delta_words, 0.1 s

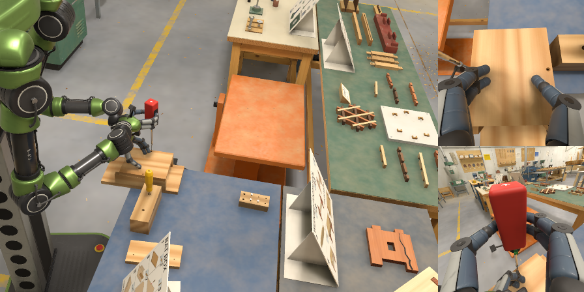R -175 1051 1429, 60 15 78, 79 1 -61, 36, tips 0 -26 145, 12 26 146, -12 27 146. L -202 1226 1364, 62 78 -8, -21 8 -97, 69, tips 0 44 146, 12 -43 146, -12 -43 147. Base. Camera 2108, 6 64 77, 100 -9 0

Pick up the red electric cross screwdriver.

R left 1 tipaway 0 close 15t500532486i500472490m500472489 L left 1 down 9 tipleft 1 open 4t500503500i500500500m500499501 B500500500
